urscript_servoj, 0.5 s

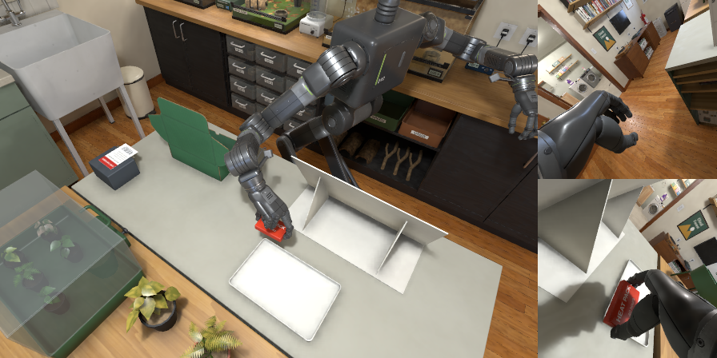R joints -31 35 71 104 77 -87 -55, 191 -608 897, 8 -13 -99, 96 27 4, 86, tips 15 -2 125, 24 98 126, 7 98 126, -10 43 56, -22 42 51. L joints 35 63 -30 120 62 -56 13, 471 241 986, 22 -13 -97, -83 49 -26, 30, tips 15 -25 124, 21 -69 125, 4 -70 125, -12 -70 121, -28 -72 110. Torso joints 307. Base. Camera 568 -941 1660, -51 43 -75, 63 77 1
servoj([-0.5408, 0.6114, 1.2347, 1.8198, 1.3416, -1.5176, -0.9586]) # right
rq_move(28) # right
set_thumb([0.015, -0.002, 0.125]) # right
set_index([0.024, 0.098, 0.126]) # right
set_middle([0.007, 0.098, 0.126]) # right
set_ring([-0.010, 0.043, 0.056]) # right
set_little([-0.022, 0.042, 0.051]) # right
servoj([0.6130, 1.1027, -0.5154, 2.0982, 1.0889, -0.9748, 0.2356]) # left
rq_move(176) # left
set_thumb([0.015, -0.025, 0.124]) # left
set_index([0.021, -0.069, 0.125]) # left
set_middle([0.004, -0.070, 0.125]) # left
set_ring([-0.012, -0.070, 0.121]) # left
set_little([-0.028, -0.072, 0.110]) # left
set_torso([0.307])
set_base([0.000, 0.000, 0.0000])

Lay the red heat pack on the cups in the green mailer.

servoj([-0.7059, 0.2954, 1.5117, 2.0587, 1.5114, -1.6327, -1.0858]) # right
rq_move(66) # right
set_thumb([0.015, 0.010, 0.126]) # right
set_index([0.023, 0.091, 0.127]) # right
set_middle([0.006, 0.094, 0.126]) # right
set_ring([-0.010, 0.044, 0.055]) # right
servoj([0.6137, 1.1015, -0.5162, 2.0965, 1.0886, -0.9750, 0.2345]) # left
set_thumb([0.014, -0.025, 0.124]) # left
set_ring([-0.013, -0.071, 0.122]) # left
set_base([0.000, 0.000, -0.0001])
